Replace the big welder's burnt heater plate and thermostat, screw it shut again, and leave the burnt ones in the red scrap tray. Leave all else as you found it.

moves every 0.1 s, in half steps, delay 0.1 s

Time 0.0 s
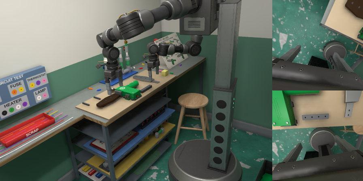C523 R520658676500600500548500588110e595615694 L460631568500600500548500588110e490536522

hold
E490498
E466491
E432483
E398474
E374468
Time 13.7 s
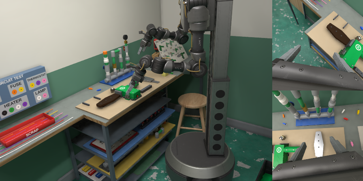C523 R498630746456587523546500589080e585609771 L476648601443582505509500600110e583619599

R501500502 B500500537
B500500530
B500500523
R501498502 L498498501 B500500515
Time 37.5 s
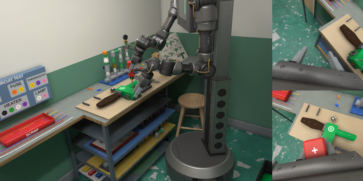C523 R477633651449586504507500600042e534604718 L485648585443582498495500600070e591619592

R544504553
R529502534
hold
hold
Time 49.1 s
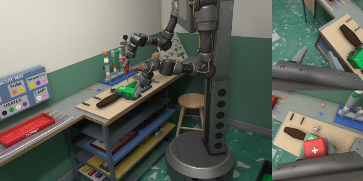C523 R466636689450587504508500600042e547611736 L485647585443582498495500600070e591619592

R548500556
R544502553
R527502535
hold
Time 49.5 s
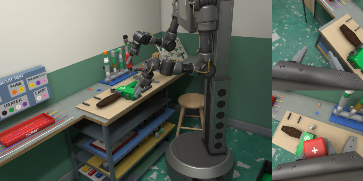C523 R473633698450587504508500600042e556614739 L486647585442582498495500600070e591619592

hold
hold
R502498499
R503506501
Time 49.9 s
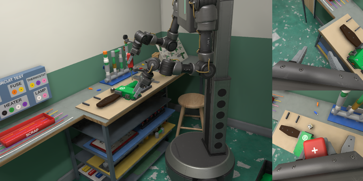C523 R474634699450587504508500600042e558614740 L485648585443582498495500600070e591619592

R503518501
R500530500
R500532500
R500526500
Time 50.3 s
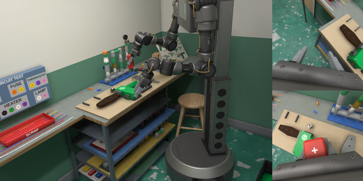C523 R474637699450587504508500600042e558614743 L486647585443582498495500600070e591619592

hold
R500518500
hold
hold
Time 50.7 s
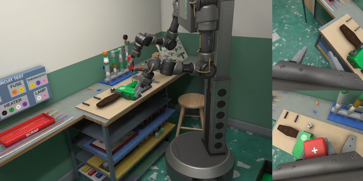C523 R474638699450586505509500600042e557613745 L486647585442582498495500600070e591619592

R500518500
hold
hold
hold
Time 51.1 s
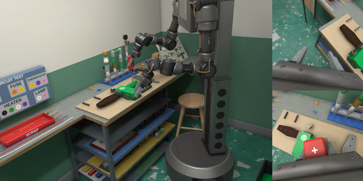C523 R475638699449586505510500600042e557613746 L486647585442582498495500600070e591619592

R497518499
hold
hold
R499518498
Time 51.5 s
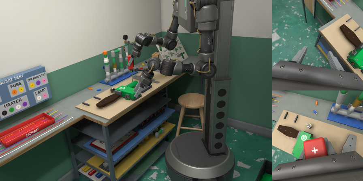C523 R474638700449586505510500599042e557613745 L486647585442582498495500600070e591619592

hold
R499518498
hold
hold
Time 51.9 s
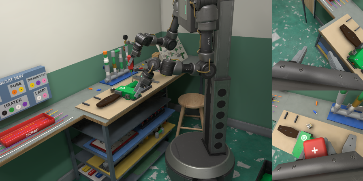C523 R474637700449586505510500599042e557613745 L486647585442582498495500600070e591619592

R498518497
hold
R499518498
hold
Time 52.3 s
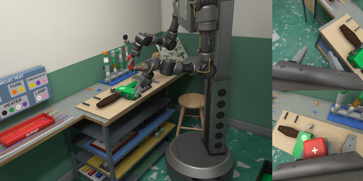C523 R474637700449586505510500599042e557613745 L486647585442582498495500600070e591619592

R499518498
hold
hold
hold
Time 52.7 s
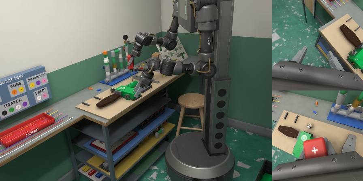C523 R474637700449586505510500599042e557613745 L486647585442582498495500600070e591619592

R499518498
hold
hold
hold
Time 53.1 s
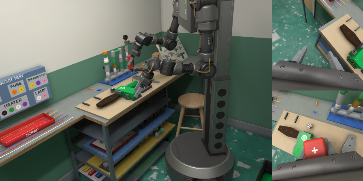C523 R475637700449586505510500599042e557613745 L486647585442582498495500600070e591619592

R499518498
hold
hold
R498518497
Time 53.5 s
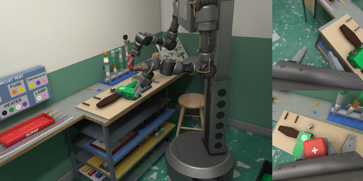C523 R475637700449586505510500599042e557613745 L486647585442582498495500600070e591619592

R499512498
R498508501
R498506501
R500506500
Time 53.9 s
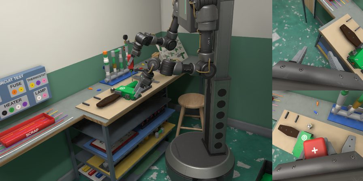C523 R474636699450586505508500600042e558614744 L486647585442582498495500600070e591619592

hold
hold
hold
hold
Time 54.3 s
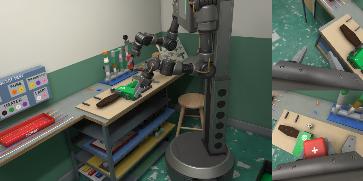C523 R474636699450586504508500600042e558614743 L486647585442582498495500600070e591619592

R500488500
R503474505500502500500e509506475
R512468534499510503500
R526478570501522506500
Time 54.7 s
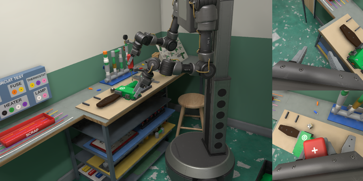C523 R474636700450587504508500600042e558614741 L485647585443582498495500600070e591619592

R536486604502532508500
R540488620503536510500
R542488628502538508500
R543488625502538508500
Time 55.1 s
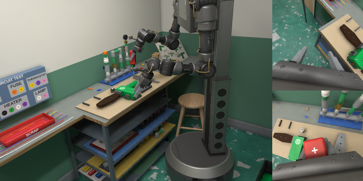C523 R480631716448584514526500597042e565613753 L486647585443582498495500600070e591619592

R545488624505540509500
R545488624505540509500
R546488626507538508500
R545488624504538507500e551464570
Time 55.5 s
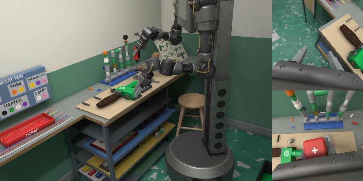C523 R488629740448581529549500587042e573608770 L485648585443582498495500600070e591619592

R546486626507538508500e548458569
R547488625507540508500e550458564
R546488623508540507500
R547488625507540505500
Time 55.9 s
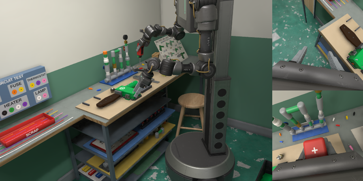C523 R496627763454577544569501572042e583600783 L485647585443582498495500600070e591619592

R547486628507540505500
R544486627507538505500
R538488625509540504500
R534488626505542502500
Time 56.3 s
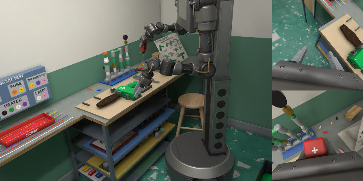C523 R505625787464573557585501553042e592593792 L485647585443582498495500600070e591619592

R529488626500546500500
R527490625494550497500
R522492625489552497500
R519494623487554498500
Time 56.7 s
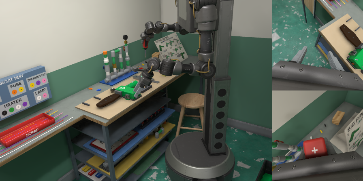C523 R510623811482573566596501526042e596594790 L486647585443582498495500600070e591619592

R518496621488552500500
R518496621488552500500
R526500620488548500500
R534504618489542501500
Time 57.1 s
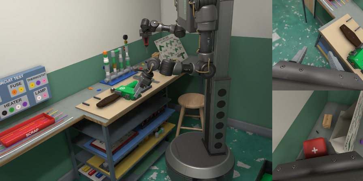C523 R514623831502578563600501497042e586598787 L485648585443582498495500600070e591619592

R545510612490532503500
R553514610492522502500
R562520605492516502500
R566522601492514502500
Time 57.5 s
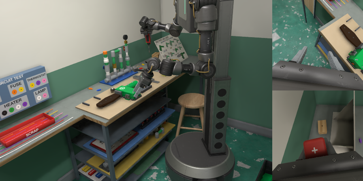C523 R522624856517582554595500470042e579595789 L485648585443582498495500600070e591619592

R569524601492514502500
R567524598492512502500
R560522586495512503500
R548518569495510503500
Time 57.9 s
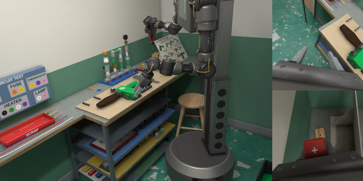C523 R534629876520585548592500461042e576592793 L486647585443582498495500600070e591619592

R527510540
R512504516
hold
hold
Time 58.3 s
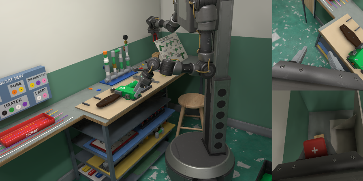C523 R541632885521587545590500456042e574587797 L486647585443582498495500600070e591619592

hold
hold
R504510511
R510522522502500499500
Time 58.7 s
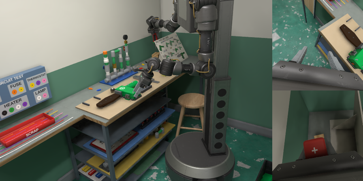C523 R541632885521587545590500457042e574588797 L486647585443582498495500600070e591619592

R509536520e495486512
R505546509
R501558502500498500500
R499566498
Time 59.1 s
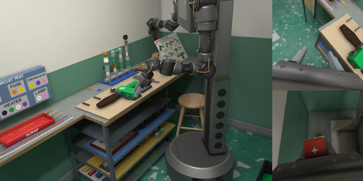C523 R542638889522586546590500456042e573585798 L485647585443582498495500600070e591619592

R501566497
R501556497
R502534499
hold
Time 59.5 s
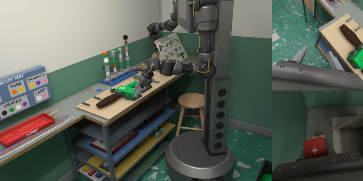C523 R542651889521586546590500457042e569585798 L485648585443582498495500600070e591619592

R501498497
R501496497
hold
R502498499500500500528
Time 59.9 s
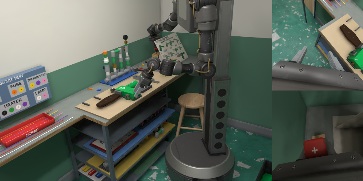C523 R542653889521586546590500457042e568585798 L486647585443582498495500600070e591619592

hold
hold
hold
hold
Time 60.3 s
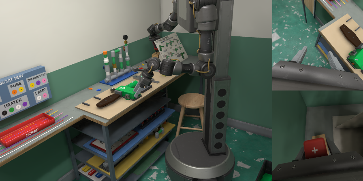C523 R542652889521586546590501457063e568585798 L486647585443582498495500600070e591619592

hold
R491486489 L499502519500506500460
R482458469 L499508547499518503460
R475428447 L497512580500530504460
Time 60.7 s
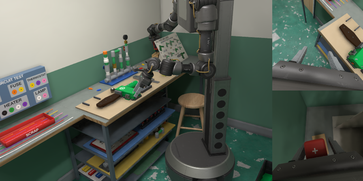C523 R542651888521586546590500457070e569585798 L485648587442582499498500600070e591619592

R472410433 L497516596501536506460
R467404425 L496516608502540508460
R462408420499496498500 L496518610502542508463
R459414415497492499500 L497518614502542508500
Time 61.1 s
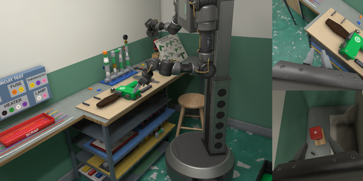C523 R536634875521586546591501458070e576592793 L485651604440579513521500598017e592619594

R458416409497490499500 L497518614502542508500
R458428402499488498500 L498518611505542509500
R462440395503484498500 L497518609505542509500
R463458385505476497500e518524471 L499518613506542506500
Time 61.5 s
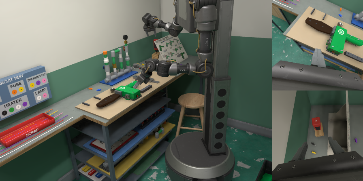C523 R528619858518586548593500464070e578595789 L484654626442576530546500589000e590619596

R468478382510470497500e531528464 L501516612506542506500
R471492379511466496500e539526467 L501516612506542506500
R473504378512464498500 L502518609506542506500
R473508375512462498500 L502516609506542506500
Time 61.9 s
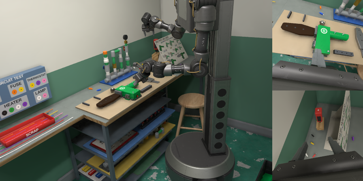C523 R522615836510582556598500482070e584600784 L484657647450572547568500573000e584619599

R473510375513462499500 L502516609507540505500
R475514374513462499500 L503516611506540503500
R475518374513462499500 L503518611506542503500
R479526377509462500460 L503516608506542503500
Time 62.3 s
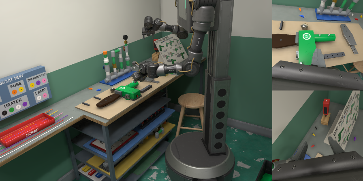C523 R518617813496577564600500507070e593601782 L484661668462569562585500552000e574617603

R482532375503462501460 L503516608508542502500
R486540373493462499460 L503516606508540502500
R489546371486460496460 L503516608508542502500e398456539
R492552371483460494500 L506514600508538502500e394446539
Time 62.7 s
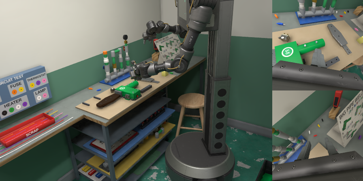C523 R515622793482575564596500527047e595599784 L485664686477565572595500531000e559613609

R496556374482460492500 L503512583505534502500e397440537
R499560376482460492500 L503510554503522501500e425450531
R503562374482460489500 L501504527e456472520
R504560376485460490500 L501502506e488490507
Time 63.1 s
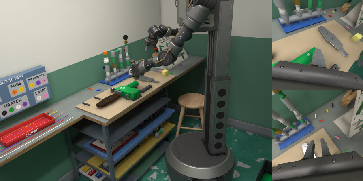C523 R514633767470583547584500554022e597604777 L485666703493562578600500508000e540603616

R503560374484460488500 Le497498502
R504560376486462487500 L499500498500500500500
R504562376486462487500
R505562378488462486500 L500500500
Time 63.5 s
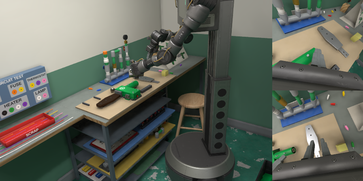C523 R515644744467589532569499573022e596608770 L486666703494562578600500508000e539601617

R506560380488460486500
R508560379488460484500
R509558378491460484500
R509558378491462484500
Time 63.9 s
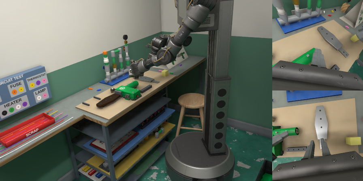C523 R516656721470594517548500588022e591612761 L486666703494562578600500508000e539601617

R507558381493462483500
R506556389493464483500
R508546404494468485500
R506532433497478490500
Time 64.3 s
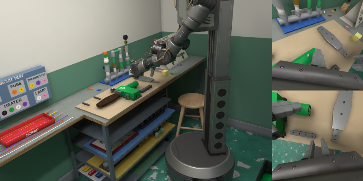C523 R517666699477597507525499597022e585616749 L485666703494562578600500508000e539601617

R504516466
R501504490
hold
hold
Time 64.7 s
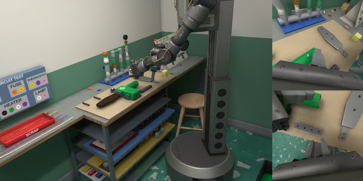C523 R518669693479598504518499598022e582617744 L486666703494562578600500508000e539601617

hold
hold
hold
L499500498
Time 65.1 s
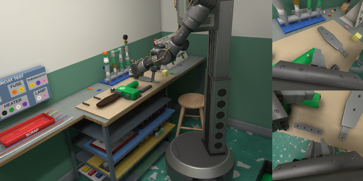C523 R518669693479598504519500598022e582617744 L486666703494562578600500508000e539601617

hold
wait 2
Le492500491
Le487496485
hold
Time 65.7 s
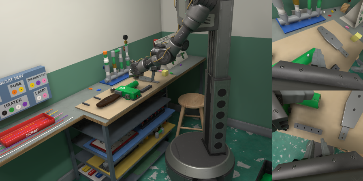C523 R518669693479598504519500598022e582617744 L485666703494562578600500508000e538601617

Le489494488
hold
hold
hold
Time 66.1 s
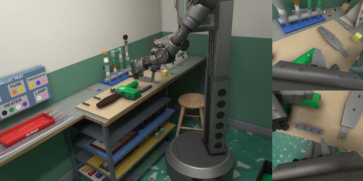C523 R518669693479598504519500598022e582617744 L485666703494562578600500508000e536600614

hold
B500500503
B500500509
B500500519
B500500530
